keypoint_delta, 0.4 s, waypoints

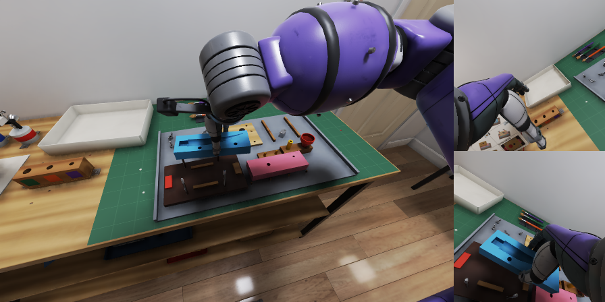R -27 275 283, -6 100 0, -10 0 100, 50, tips 15 14 124, 20 79 125, 4 80 125, -13 80 121. L -433 98 202, 0 100 0, 24 0 -97, 96, tips 15 12 123, 21 -106 124, 4 -106 125, -13 -107 122. Base. Head -14 48. Camera 426, 0 74 67, 100 0 0

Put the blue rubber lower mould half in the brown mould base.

R469570486505500514493500482t501534491i500481497m500489498r500495499 L500500500
